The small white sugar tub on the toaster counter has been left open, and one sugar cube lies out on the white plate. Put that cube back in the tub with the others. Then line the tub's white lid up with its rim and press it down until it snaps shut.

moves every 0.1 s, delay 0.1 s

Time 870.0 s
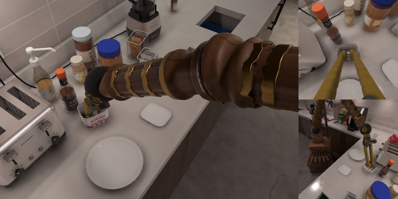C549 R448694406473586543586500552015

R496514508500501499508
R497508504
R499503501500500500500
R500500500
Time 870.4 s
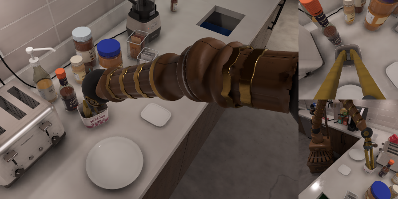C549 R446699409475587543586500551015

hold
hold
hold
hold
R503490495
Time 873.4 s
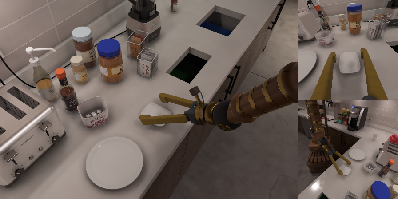C549 R504701413430552549557499582114

R500507500
hold
hold
R500499500500500500475
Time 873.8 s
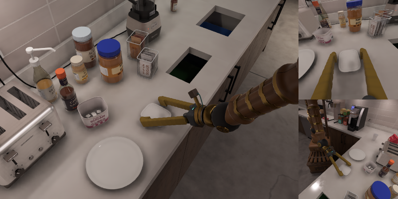C549 R504705413430552549557500582108

hold
hold
hold
hold
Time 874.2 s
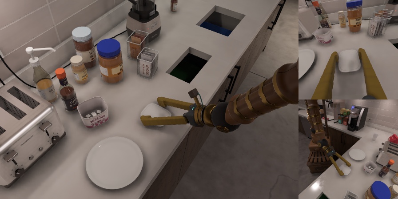C549 R504704413430552549557500582095

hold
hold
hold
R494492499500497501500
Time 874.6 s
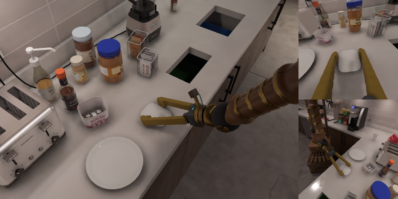C549 R504704413430552549557500582094

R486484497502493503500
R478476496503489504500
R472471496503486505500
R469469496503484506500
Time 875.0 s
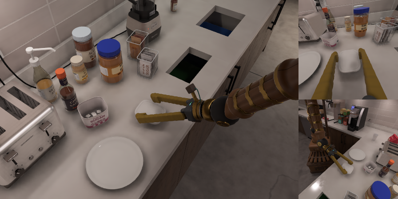C549 R497696412423548542547499588095

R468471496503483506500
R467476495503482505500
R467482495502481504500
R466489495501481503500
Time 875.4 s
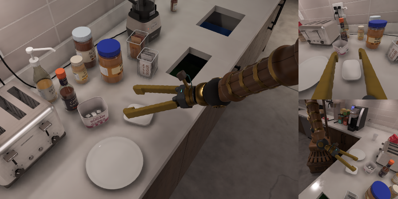C549 R482685410412542523524497597095

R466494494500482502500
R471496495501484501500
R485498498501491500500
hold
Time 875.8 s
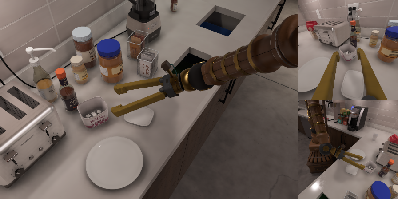C549 R469682408409541501500496600083

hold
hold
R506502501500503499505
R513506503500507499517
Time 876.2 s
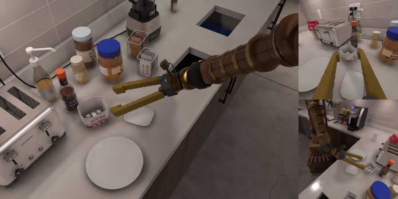C549 R469682408409541501500496600083

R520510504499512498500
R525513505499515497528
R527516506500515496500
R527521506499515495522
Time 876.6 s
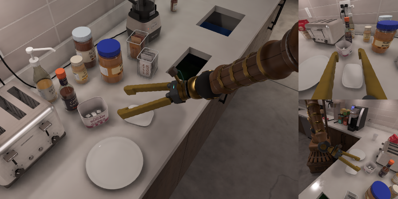C549 R480689410413544519520497598101

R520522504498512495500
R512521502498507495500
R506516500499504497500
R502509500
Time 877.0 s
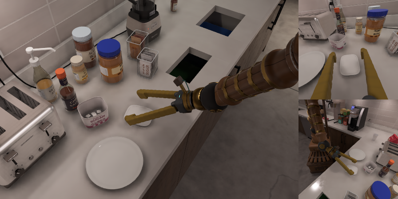C549 R486697411418549528531498595114

hold
R499500500499500499500
hold
hold
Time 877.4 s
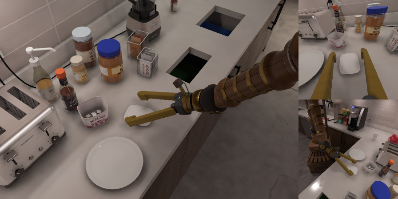C549 R486698411418550529532498595114

R500506500500500499497
R500513500499500499500
R500514499
R501512499499500500494
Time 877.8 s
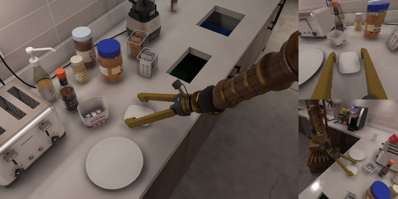C549 R486702411419551528532499595114

R500507500
hold
R500499500
R500499500500500499474
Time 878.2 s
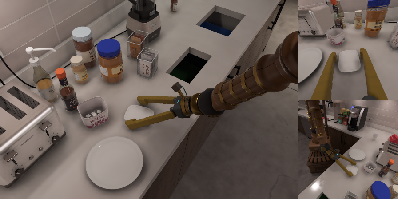C549 R486704411419552528532500595108

hold
hold
hold
hold
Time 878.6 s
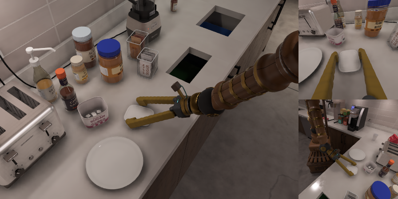C549 R486704411419552528532499595095

hold
hold
hold
R496490499500497502500
R491479498502494503500
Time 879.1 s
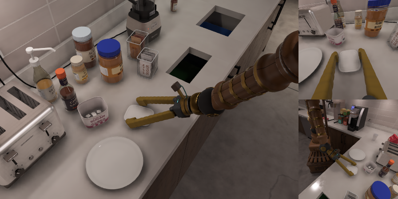C549 R486704411419552528532499595094

R485467497503491504500
R480460496504488504500
R475460495504485504500
R472466495503483504500
